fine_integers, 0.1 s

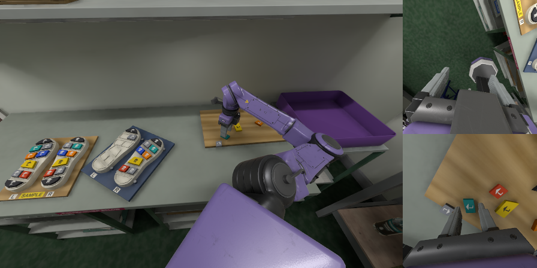R 283 -524 894, 0 0 -100, 0 -100 0, 39. L 484 332 1131, 0 0 -100, 0 -100 0, 94. Base. Head -54 48. Camera 96 -64 1417, 39 -54 -75, -81 -59 0
28335,-52426,89432,31395,18,-18,3928,48444,33210,113070,-31415,-5,-10,9400,0,0,0,-9438,8425

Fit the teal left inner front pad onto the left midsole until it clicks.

28316,-52417,89223,31400,19,-5,3928,48426,33235,113062,-31417,-4,-11,9400,-1,1,3,-9431,8420
